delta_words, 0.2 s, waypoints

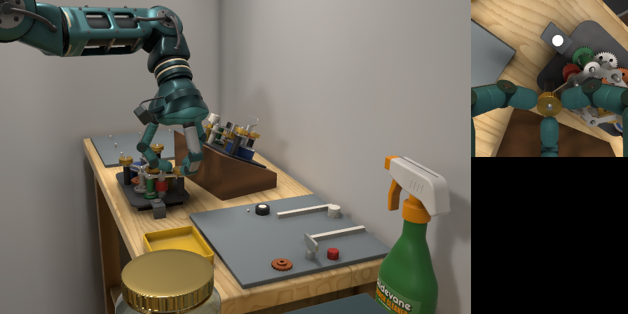R -93 316 848, 0 100 0, -50 0 87, 26, tips 0 -22 137, 18 11 137, -18 11 137. Base. Camera 379, 0 32 95, 100 -1 0

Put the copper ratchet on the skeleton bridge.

R right 2 up 2 near 3 tipaway 0 open 1t500500500i500500500m500500500 B500500500
